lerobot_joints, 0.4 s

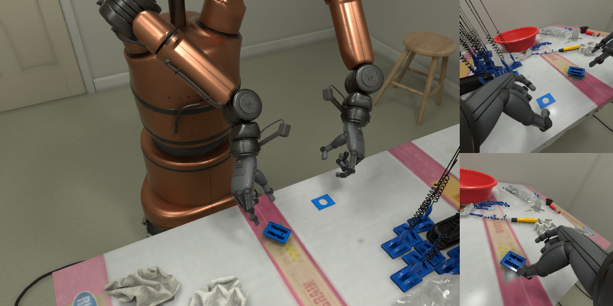R joints 5 71 22 77 59 -49 -23, 691 -75 78, 46 31 -83, 57 -82 0, 42, tips 13 2 105, 13 76 105, 5 37 63, -8 34 56. L joints 11 63 -2 71 56 27 -53, 649 125 79, -9 -60 -79, -100 6 7, 30, tips 13 -10 94, 13 -68 94, 6 -37 62, -8 -34 55. Torso joints 71. Camera 1110 -352 678, -67 32 -67, 43 90 0
{"right_j1.pos": 4.8, "right_j2.pos": 70.7, "right_j3.pos": 22.3, "right_j4.pos": 76.9, "right_j5.pos": 59.4, "right_j6.pos": -49.4, "right_j7.pos": -23.2, "right_grip.pos": 52, "right_thumb_x.pos": 12.6, "right_thumb_y.pos": 2.3, "right_thumb_z.pos": 104.8, "right_index_x.pos": 12.8, "right_index_y.pos": 76.3, "right_index_z.pos": 105.3, "right_middle_x.pos": 5.0, "right_middle_y.pos": 36.6, "right_middle_z.pos": 62.9, "right_ring_x.pos": -8.2, "right_ring_y.pos": 33.7, "right_ring_z.pos": 56.0, "left_j1.pos": 10.9, "left_j2.pos": 63.1, "left_j3.pos": -1.5, "left_j4.pos": 71.0, "left_j5.pos": 55.9, "left_j6.pos": 26.9, "left_j7.pos": -53.3, "left_grip.pos": 37, "left_thumb_x.pos": 12.9, "left_thumb_y.pos": -10.3, "left_thumb_z.pos": 94.0, "left_index_x.pos": 13.2, "left_index_y.pos": -68.3, "left_index_z.pos": 94.3, "left_middle_x.pos": 5.6, "left_middle_y.pos": -36.7, "left_middle_z.pos": 62.1, "left_ring_x.pos": -8.3, "left_ring_y.pos": -33.8, "left_ring_z.pos": 54.9, "t1.pos": 71.0}

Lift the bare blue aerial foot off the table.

{"right_j1.pos": 4.8, "right_j2.pos": 70.6, "right_j3.pos": 22.3, "right_j4.pos": 77.1, "right_j5.pos": 59.2, "right_j6.pos": -49.5, "right_j7.pos": -23.1, "right_grip.pos": 52, "right_thumb_x.pos": 12.7, "right_thumb_y.pos": 2.1, "right_thumb_z.pos": 104.7, "right_index_x.pos": 12.9, "right_index_y.pos": 76.5, "right_index_z.pos": 105.3, "right_middle_x.pos": 5.0, "right_middle_y.pos": 35.8, "right_middle_z.pos": 62.4, "right_ring_x.pos": -8.4, "right_ring_y.pos": 33.8, "right_ring_z.pos": 56.4, "left_j1.pos": 8.8, "left_j2.pos": 67.2, "left_j3.pos": -1.1, "left_j4.pos": 65.5, "left_j5.pos": 56.1, "left_j6.pos": 19.7, "left_j7.pos": -54.9, "left_grip.pos": 43, "left_thumb_x.pos": 12.9, "left_thumb_y.pos": -7.3, "left_thumb_z.pos": 93.0, "left_index_x.pos": 13.2, "left_index_y.pos": -71.3, "left_index_z.pos": 94.3, "left_middle_x.pos": 4.6, "left_middle_y.pos": -36.7, "left_middle_z.pos": 62.1, "left_ring_x.pos": -8.3, "left_ring_y.pos": -33.8, "left_ring_z.pos": 55.9, "t1.pos": 71.0}
